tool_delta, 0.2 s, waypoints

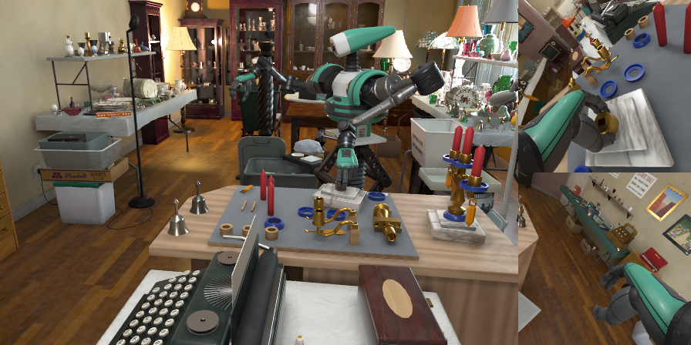R -100 287 2020, -23 97 -12, -86 -26 -43, 40, tips 15 19 124, 24 74 125, 6 74 126, -10 40 65, -21 39 60. L 307 524 1409, 1 100 0, 13 0 99, 34, tips 15 -21 125, 24 -71 126, 6 -71 126, -10 -43 56, -22 -42 51. Base. Camera 609, 0 32 95, 100 0 0

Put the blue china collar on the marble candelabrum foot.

R498499500500500500501t500499500i500501500m500501500r500500500l500500500 L500501492500500498485t503469490i498516495m500515494r500501500l501501501 B500500500
